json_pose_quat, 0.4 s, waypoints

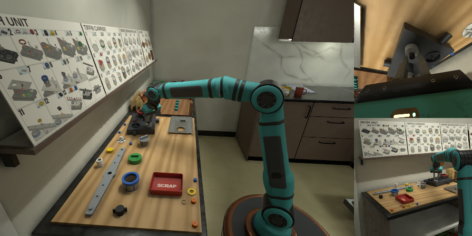R 765 -373 93, 27 -28 -92, 72 69 0, 25. Camera 575 646 579, 1 -91 -42, -100 -2 2
{"arm": {"position": [0.765, -0.373, 0.093], "rotation": [0.184, 0.383, 0.902, -0.077], "gripper": 0.025}}

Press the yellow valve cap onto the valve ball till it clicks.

{"arm": {"position": [0.770, -0.366, 0.112], "rotation": [0.186, 0.389, 0.898, -0.081]}}
